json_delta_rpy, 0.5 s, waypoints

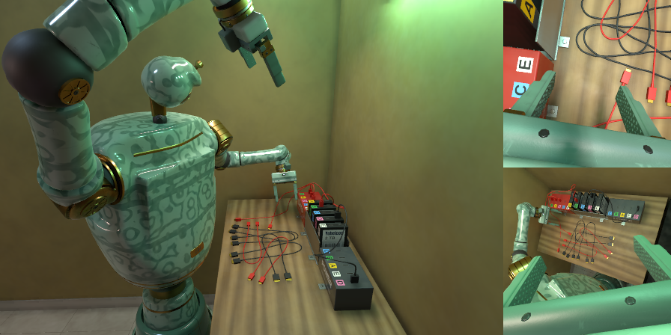R 367 21 691, 11 62 -78, 80 -52 -29, 110. L 218 548 125, 32 -43 -84, -89 -44 -11, 77. Base. Camera 645 -542 700, -46 82 -34, 88 48 -2

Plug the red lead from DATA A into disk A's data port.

{"right": {"position": {"x": 0.1, "y": 0.0, "z": -0.2}}, "left": {"position": {"x": -72.4, "y": -21.7, "z": -63.5}, "rotation": {"roll": -25.4, "pitch": -5.4, "yaw": -1.6}}}
